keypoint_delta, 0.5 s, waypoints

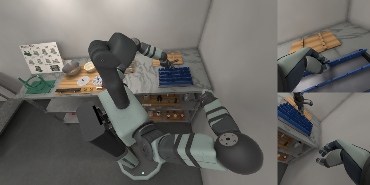R 294 678 406, 8 99 15, 47 -17 87, 14, tips 13 26 105, 20 53 106, 5 52 106, -9 34 55. L 204 825 836, 53 84 -6, 10 -13 -99, 0, tips 12 -30 104, 20 -41 105, 5 -44 105, -8 -34 53. Base. Camera 862, -11 81 58, 99 13 0

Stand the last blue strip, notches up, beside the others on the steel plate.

R500500500498501496502499504t499500500i500500500m500499500r500500499 L496508500506495504507494495t501496499i500500500m501501500r500500500
